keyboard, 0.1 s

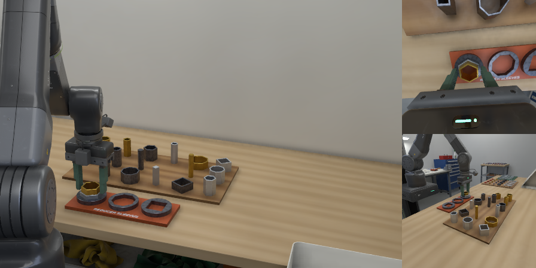R -259 630 1209, 0 100 0, 96 1 -28, 55. Base. Camera 1476, 1 37 93, 100 -3 0

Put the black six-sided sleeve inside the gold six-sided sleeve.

> r6 w2
